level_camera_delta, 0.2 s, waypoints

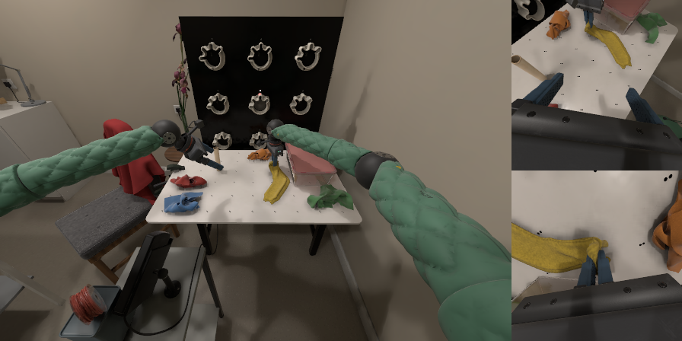R 106 590 858, 3 100 -3, -32 4 95, 6. L -164 408 629, 59 71 39, 46 10 -88, 110. Base. Head 2 36. Camera 636, 0 60 80, 100 0 0

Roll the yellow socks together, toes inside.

R497468494503500503501 L500500500 E500500
